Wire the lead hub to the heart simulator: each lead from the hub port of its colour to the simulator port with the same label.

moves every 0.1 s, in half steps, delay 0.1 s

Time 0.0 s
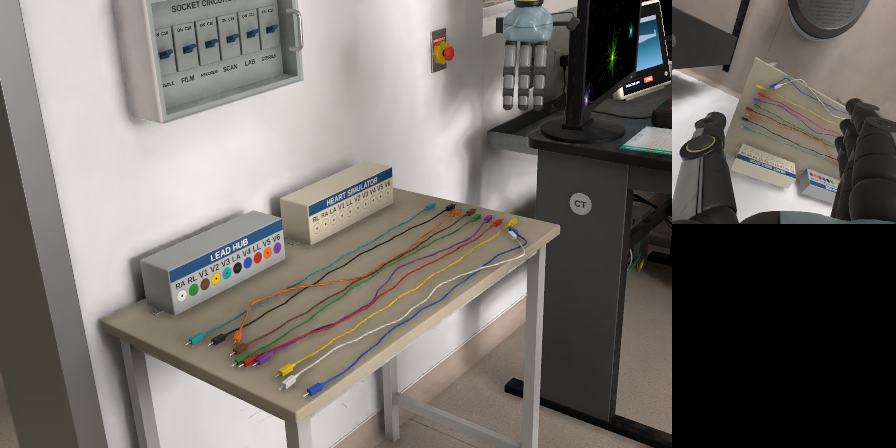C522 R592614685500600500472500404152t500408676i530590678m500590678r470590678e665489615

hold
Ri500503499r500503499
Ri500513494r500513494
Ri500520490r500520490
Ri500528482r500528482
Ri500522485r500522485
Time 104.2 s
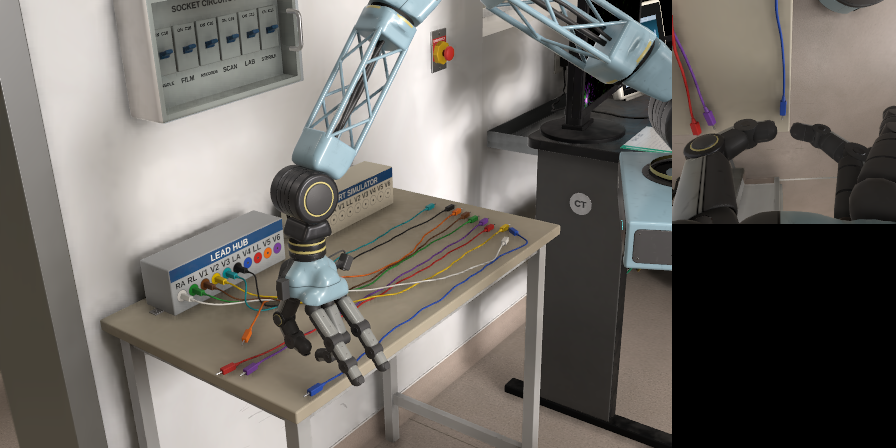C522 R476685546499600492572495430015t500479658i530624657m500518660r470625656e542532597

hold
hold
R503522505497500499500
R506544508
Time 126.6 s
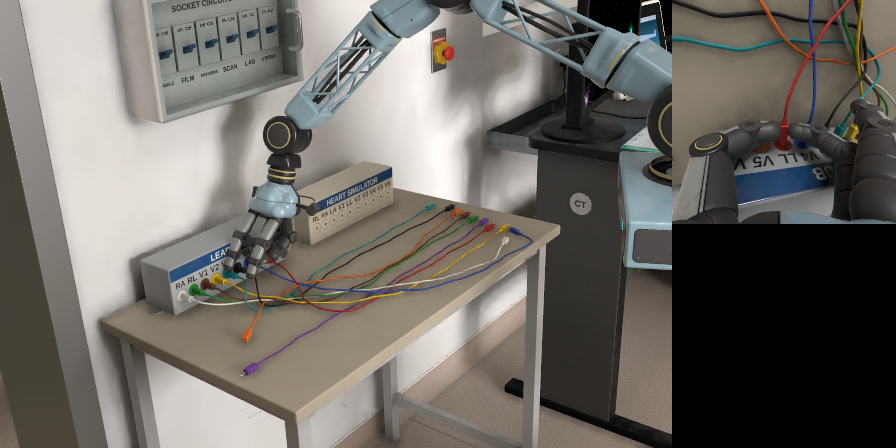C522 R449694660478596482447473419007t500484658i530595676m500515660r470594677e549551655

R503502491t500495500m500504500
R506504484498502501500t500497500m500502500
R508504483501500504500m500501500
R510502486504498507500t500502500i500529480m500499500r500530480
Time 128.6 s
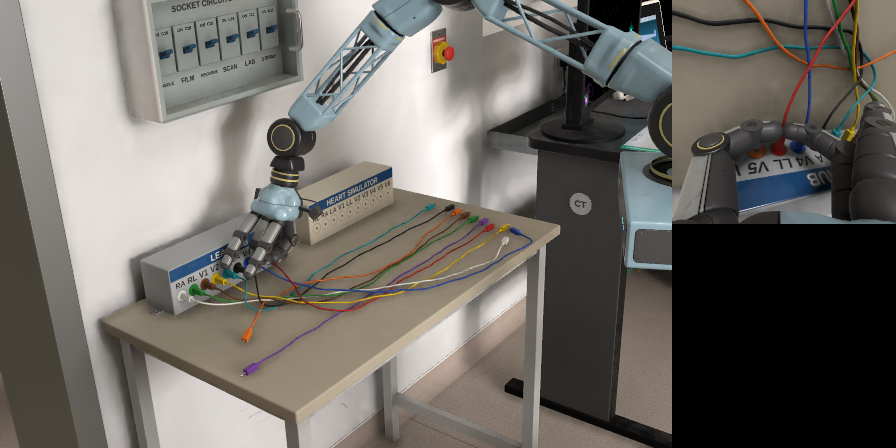C522 R450694658476596483448473419000t500487658i530608670m500508659r470609668e550549654

R500500500t500509495i500497502r500493504
Ri500496503r500493504
R499500498
Ri500499500r500495503
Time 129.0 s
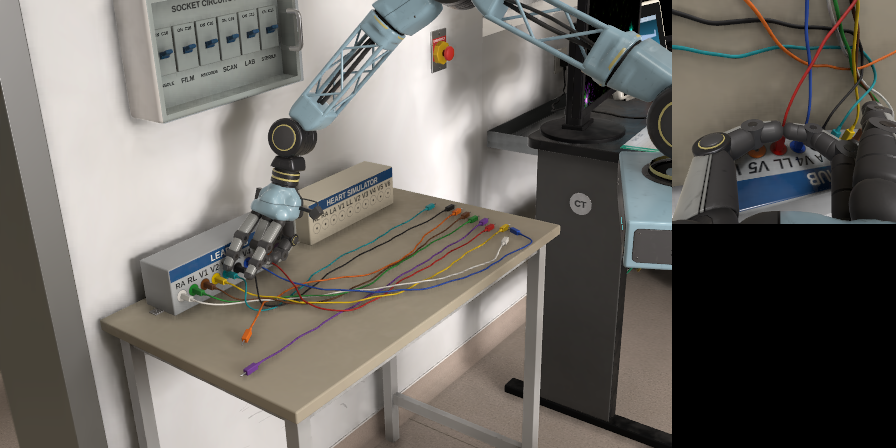C522 R450694658475596483448473419000t500487658i530607671m500508660r470602672e550549654

Ri500502498r500495503
Rt500508496i500505497m500489494r500499501
R501500497t500502498i500513491m500497497r500512494
R504494495t500495500i500520485m500507500r500520488
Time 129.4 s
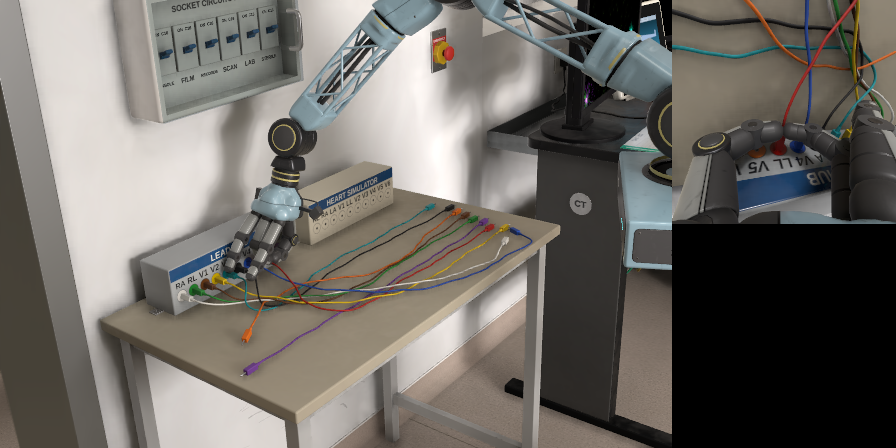C522 R450694658475596483448473419000t500487658i530602674m500508660r470596676e550549654

R507488496t500493500i500517487m500510500r500520487
R511478495500498500500t500492500i500513489m500511501r500516489
R511470488500494500500i500509493m500506501r500512491
R508464473503480501500t500498500i500505496
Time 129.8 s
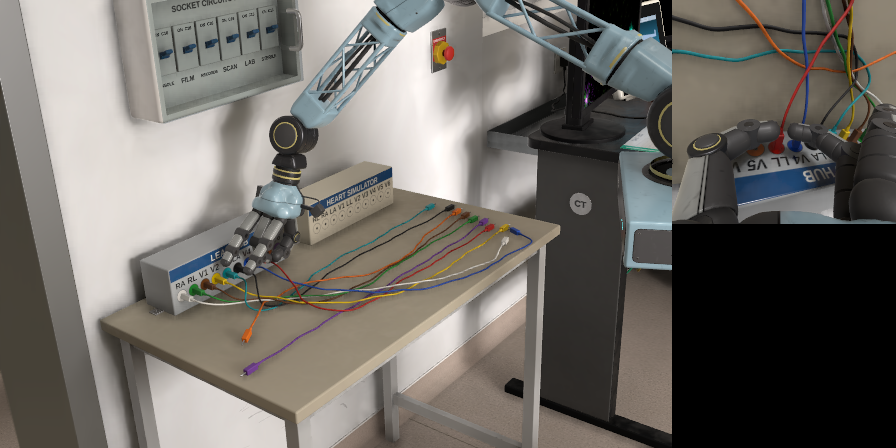C522 R451691657476595483449473418013t500481658i530619662m500517660r470620661e552546653

R505466453506460501500i500505496
R499474441508446502500
R494480437510440501500
R491486433510438501500i500501499
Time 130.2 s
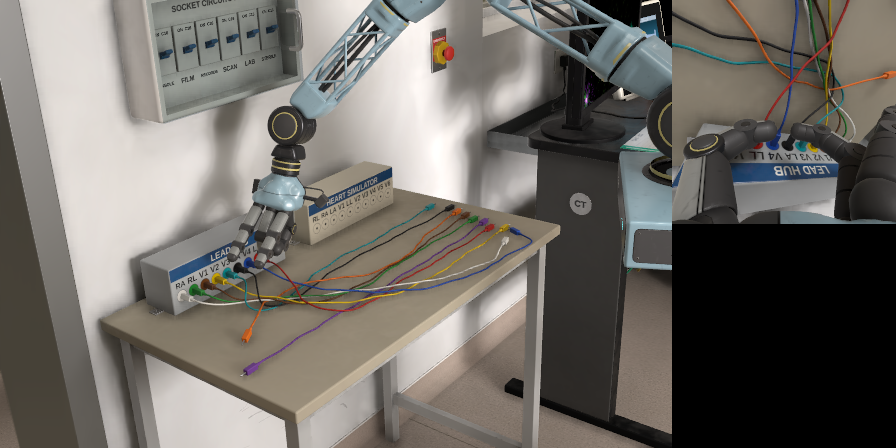C522 R452686649479596481470475408016t500479658i530624658m500518660r470624658e553543652

R489492430508438502500i500502498
R487496431507438500500e478514478
R487498431507438500500
R487500431508438502500i500503497
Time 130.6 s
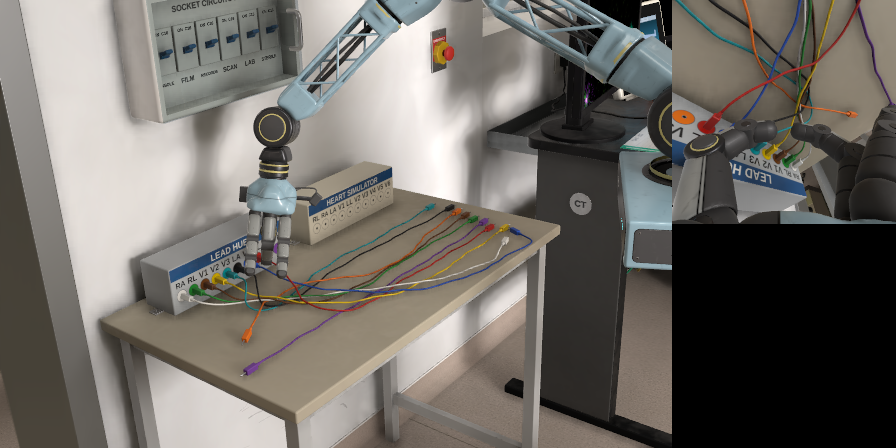C522 R450683634488597480517482403015t500479658i530623659m500518660r470623658e549545648

R487502431508440502500
R487500434508440502500
R485502431508440502500
R487506431508438502500
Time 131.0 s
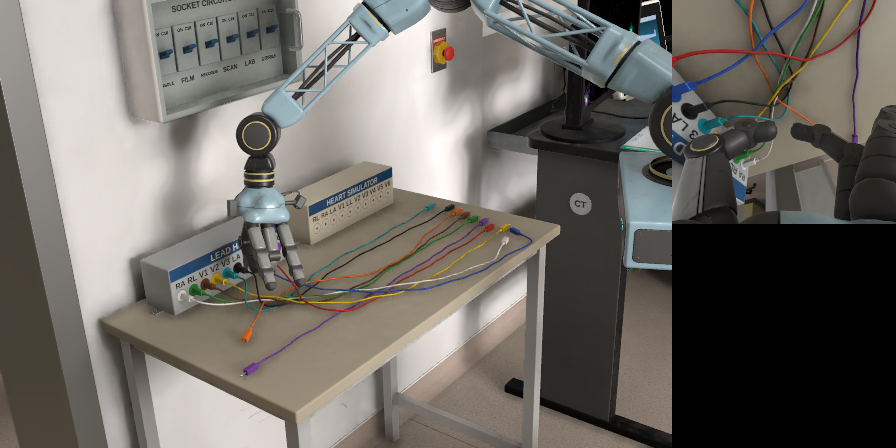C522 R447683622494598481552487416015t500479658i530623659m500518660r470623658e545548644

R485504431508438502500
R487504431510440501500
R486504430510440501500
R489504433508444502500
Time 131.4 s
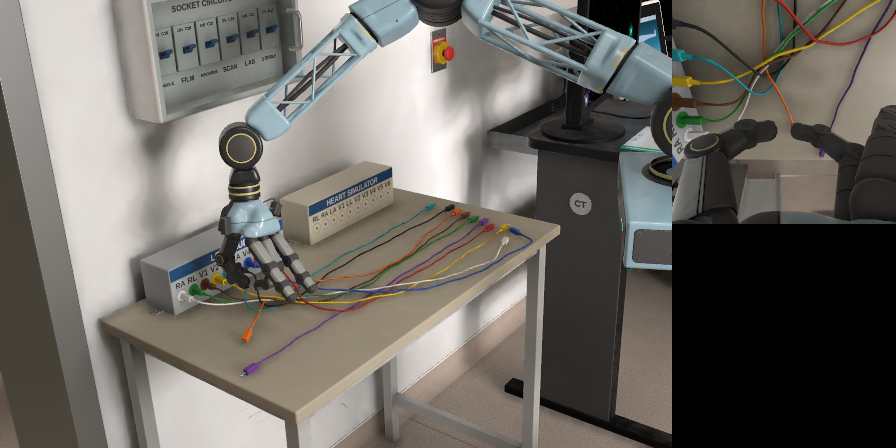C522 R445684608501599486583492445015t500479658i530623659m500518660r470623658e539553638

R489504437507452503500
R494504448504466502500
R494502463503484501500
R496500476
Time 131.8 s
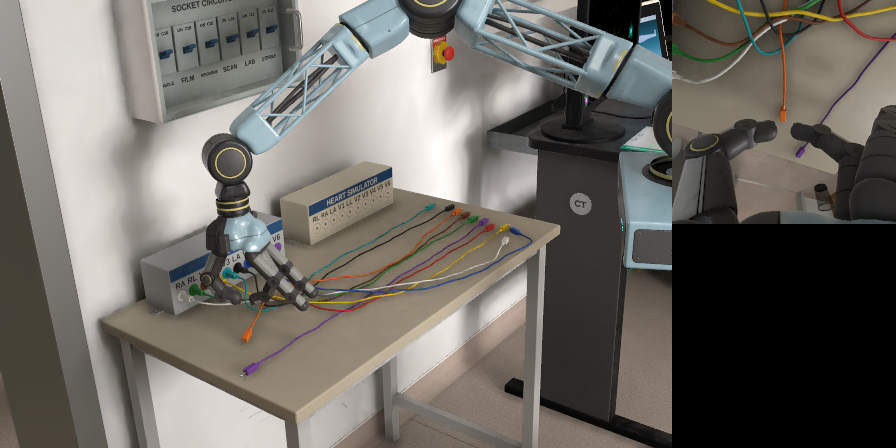C522 R443685596504600492597494476015t500479658i530623659m500518660r470623658e535556630

R498500489500500500500
R501500497
hold
hold
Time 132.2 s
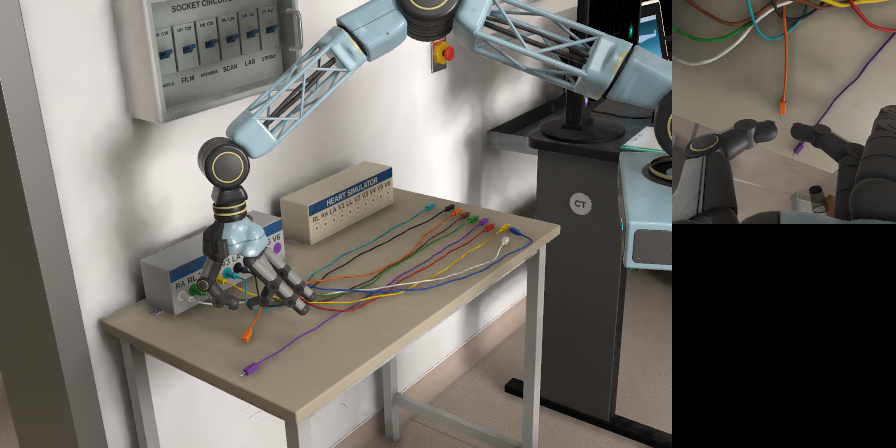C522 R442686593504600492597494478015t500479658i530623659m500518660r470623658e534557628

hold
hold
R503520505500502500500
R504542509500504500500
R505556511500504500500
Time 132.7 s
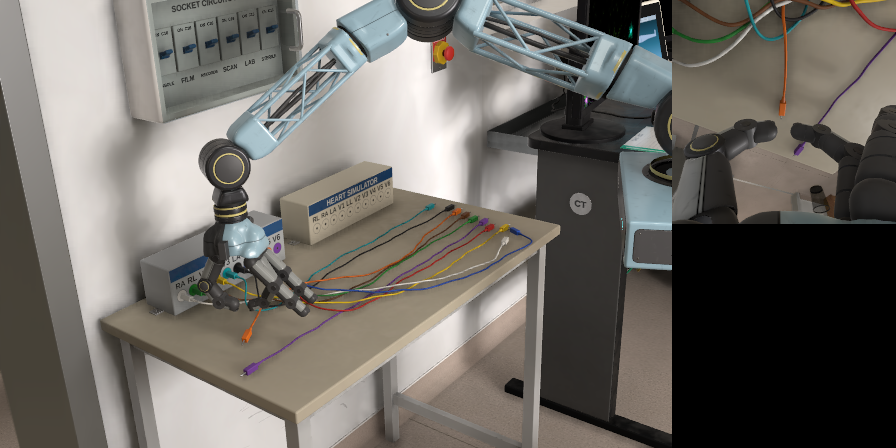C522 R443689593504600492597494477015t500479658i530623659m500518660r470623658e533558629

R503554508501504502500
R505546504
R503538501
R501530502
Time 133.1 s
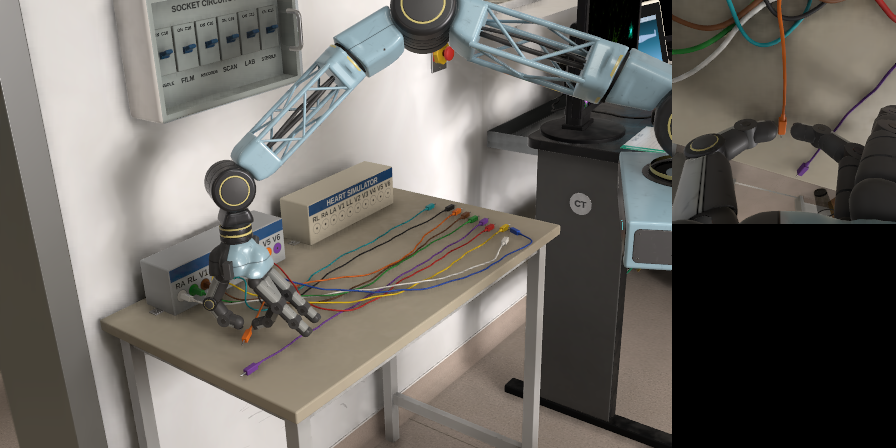C522 R443698594503600493597495475015t500479658i530623659m500518660r470623658e531562629

R499520503
R500510500
R500504500
hold
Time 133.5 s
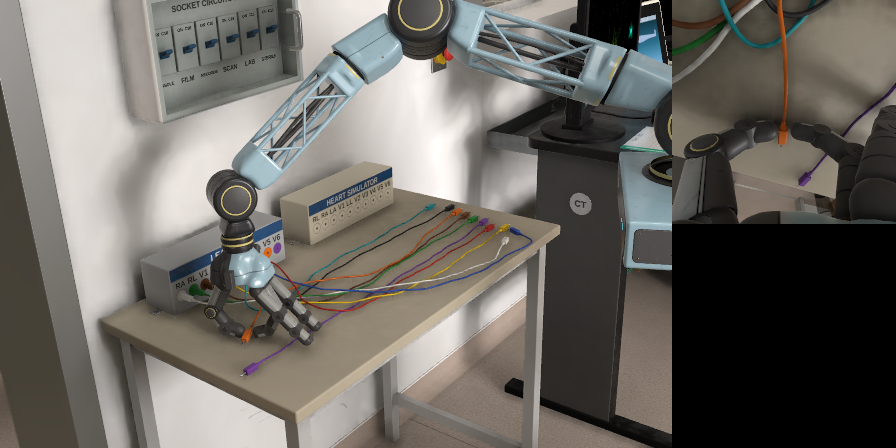C522 R443702595503600493597495475015t500480658i530623659m500518660r470623658e530565629

Rt500502500i500502498m500498500
Rt500505500m500495500
hold
Rt500504500m500495500
Rt500499500m500499500
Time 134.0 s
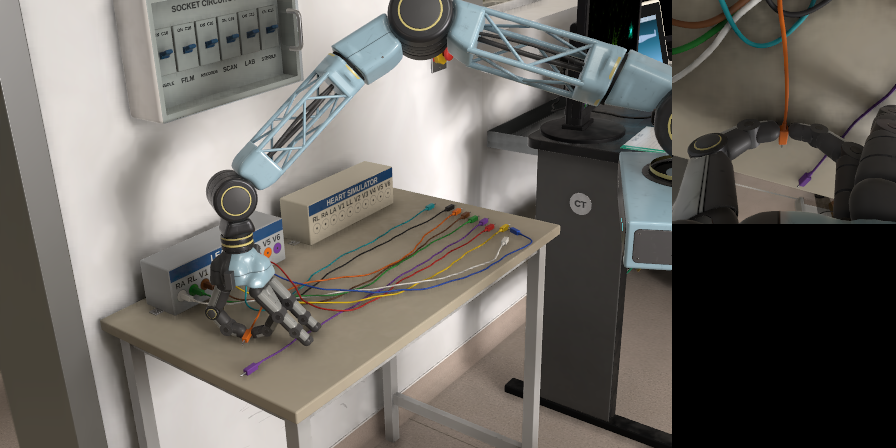C522 R443702595503600493597495475008t500483658i530622660m500515660r470623658e530565629

Rt500501498i500502498m500496497r500499500
Rt500503497i500498502m500492495r500496503
Rt500505497i500494505m500491495r500492506
Ri500492506r500493506
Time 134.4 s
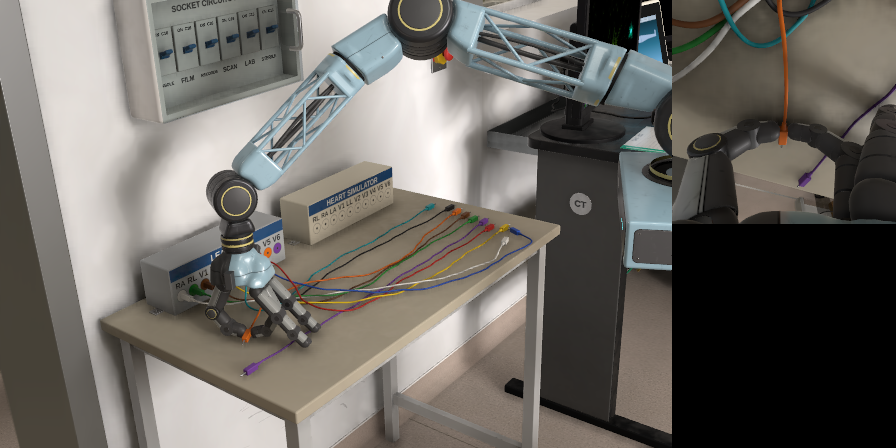C522 R443702595503600493597495475007t500483657i530620661m500513659r470617663e530565629

Rt500505498i500491507r500495504
Ri500493505m500492496r500497502
Ri500492506
R500502500498500501500i500494504m500491496r500498502
Ri500494504r500497502
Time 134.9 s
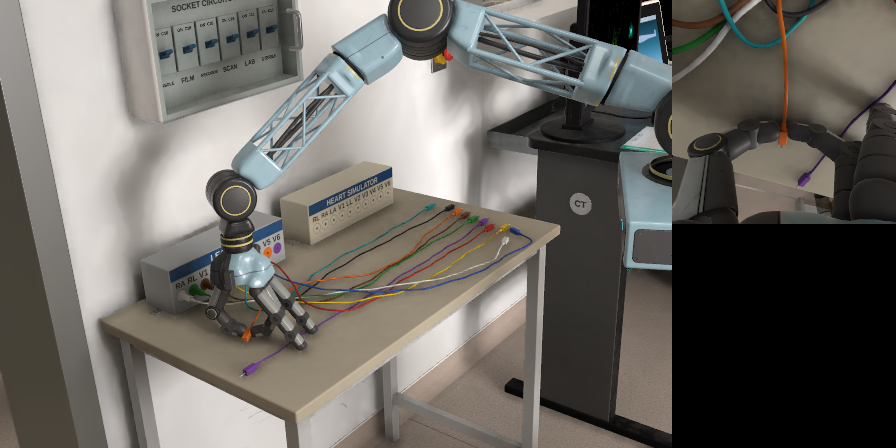C522 R443702595504600493597495475006t500484657i530614666m500513659r470609669e530565629

hold
R500498500t500509495m500486492r500500499
R500490500t500513493i500494504m500480488
R498478501501502502500i500493504m500479487r500502498
